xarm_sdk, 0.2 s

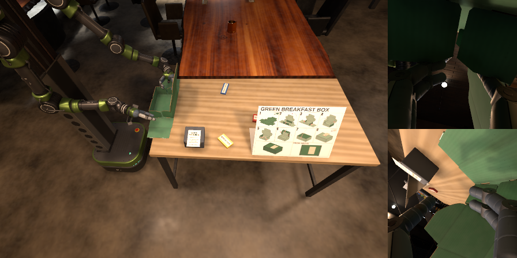R 557 -205 918, 81 9 -58, -48 66 -57, 52, tips 0 -35 145, 12 34 147, -12 34 146. L 585 104 885, -6 -99 -11, 99 -5 -11, 49, tips 0 49 151, 12 -18 144, -12 -16 143. Base. Camera 938 -889 1817, -11 56 -82, 99 8 -7
right.set_servo_cartesian([556.7, -205.4, 918.0, -135.2, 35.6, -114.1])
right.set_gripper_position(350)
right.move_thumb(0.0, -35.3, 145.2)
right.move_index(11.5, 33.7, 146.6)
right.move_middle(-11.5, 33.8, 146.4)
left.set_servo_cartesian([584.9, 103.5, 885.2, -134.0, 80.9, 132.9])
left.set_gripper_position(330)
left.move_thumb(0.0, 49.0, 151.3)
left.move_index(11.5, -18.1, 143.5)
left.move_middle(-11.5, -16.1, 143.2)
base.move(0.0, 0.0, 0.0)

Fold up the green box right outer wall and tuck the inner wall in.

right.set_servo_cartesian([556.6, -225.2, 914.0, -133.2, 46.8, -117.3])
right.set_gripper_position(351)
right.move_thumb(0.0, -35.3, 145.1)
right.move_index(11.5, 34.3, 146.1)
right.move_middle(-11.5, 33.6, 146.2)
left.set_servo_cartesian([578.0, 101.5, 871.2, -119.5, 78.4, 146.9])
left.set_gripper_position(323)
left.move_thumb(0.0, 49.0, 151.4)
left.move_index(11.5, -15.7, 142.9)
left.move_middle(-11.5, -15.8, 143.0)
base.move(-0.2, -0.1, 0.0)
